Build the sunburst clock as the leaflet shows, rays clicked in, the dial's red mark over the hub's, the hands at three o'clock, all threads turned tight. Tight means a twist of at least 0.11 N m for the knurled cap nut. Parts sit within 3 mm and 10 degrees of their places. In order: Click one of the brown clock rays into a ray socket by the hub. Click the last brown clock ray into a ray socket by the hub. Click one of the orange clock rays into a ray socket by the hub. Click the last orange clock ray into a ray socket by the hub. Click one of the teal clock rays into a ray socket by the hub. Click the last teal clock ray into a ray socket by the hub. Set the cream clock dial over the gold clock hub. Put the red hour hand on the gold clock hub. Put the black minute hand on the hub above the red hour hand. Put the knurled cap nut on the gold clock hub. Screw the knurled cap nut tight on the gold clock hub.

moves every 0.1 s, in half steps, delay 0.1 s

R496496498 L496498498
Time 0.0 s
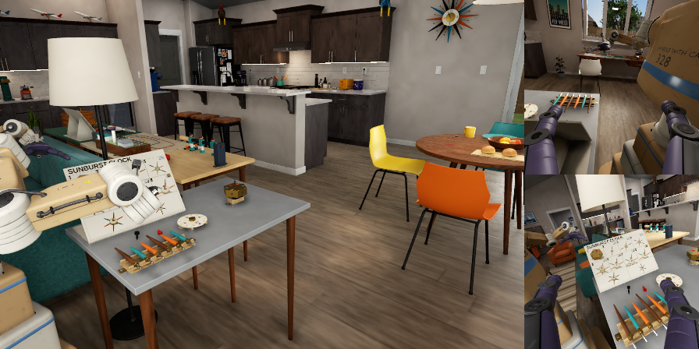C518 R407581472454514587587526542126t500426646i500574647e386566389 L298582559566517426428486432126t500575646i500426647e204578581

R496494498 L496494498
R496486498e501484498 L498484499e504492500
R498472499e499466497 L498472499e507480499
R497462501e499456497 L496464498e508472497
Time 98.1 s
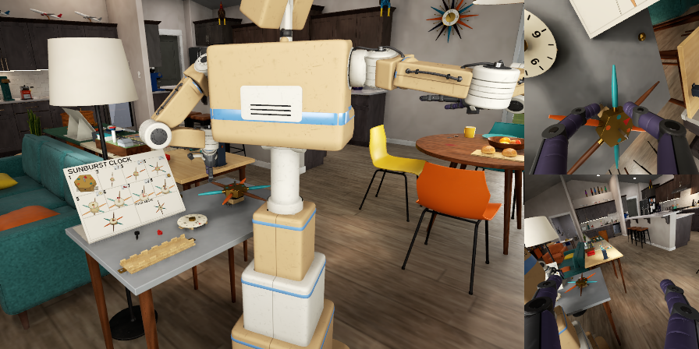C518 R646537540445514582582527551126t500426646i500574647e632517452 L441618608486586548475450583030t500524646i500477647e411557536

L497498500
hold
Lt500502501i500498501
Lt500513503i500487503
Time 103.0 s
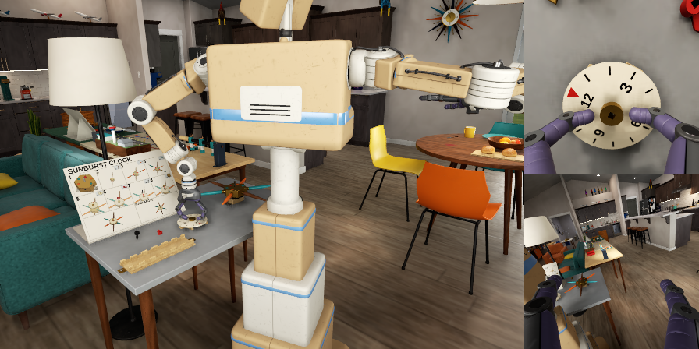C518 R646537540445514582582527551126t500426646i500574647e632517452 L426657577500600500403500523040t500529630i500472630e392540568

L499500502
hold
hold
Lt500494500i500505500
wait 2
Lt500498500i500505500
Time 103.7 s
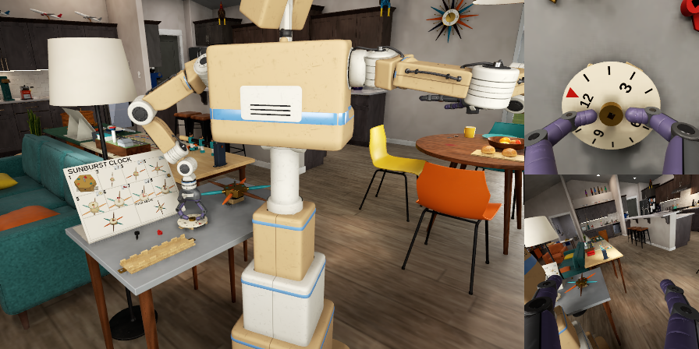C518 R646537540445514582582527551126t500426646i500574647e632517452 L426657577500600500403500523030t500523630i500476630e392541568

Li500505500
Lt500498500
Lt500497500i500499500
Lt500501500i500501500
Lt500499499i500504498
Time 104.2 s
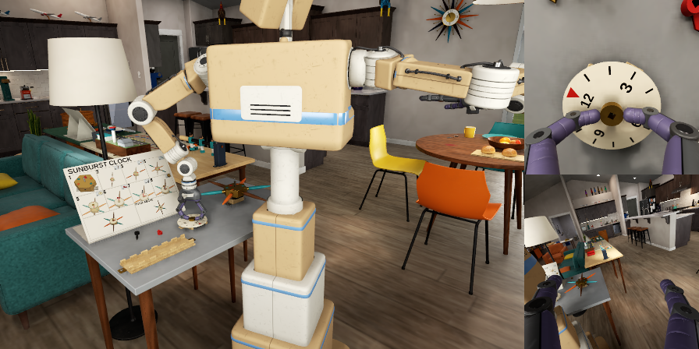C518 R646537540445514582582527551126t500426646i500574647e632517452 L426657577500600500403500523026t500522630i500479630e392541568

Lt500498498i500509497
L497498500t500495498i500510496
L499486502i500508497
L500472503500502500500t500494498i500508497
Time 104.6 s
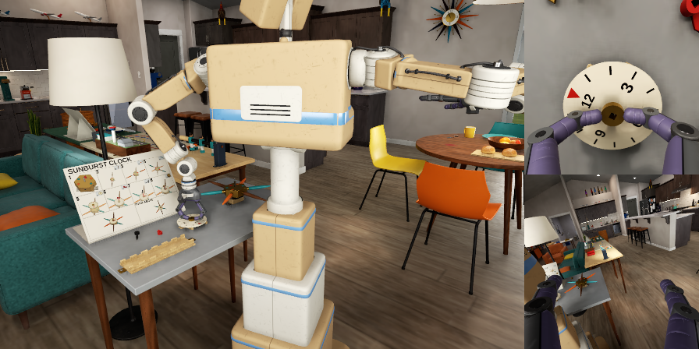C518 R646537540445514582582527551126t500426646i500574647e632517452 L425655577500600500403500524023t500522630i500482630e391540569

L506454512503514505500
L509440527507530511500i500509497
L511442537509550515500
L512448543509566517500
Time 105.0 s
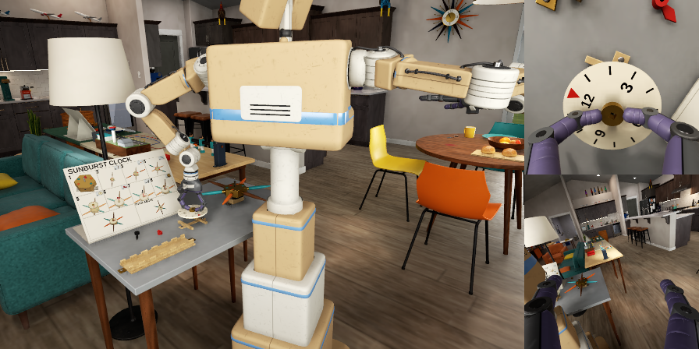C518 R646537540445514582582527551126t500426646i500574647e632517452 L427645582494600505411492545023t500521630i500482630e389533575

L512458543509572517500
L512464543509574517500
L514468544509576517500
L512470543508576516500
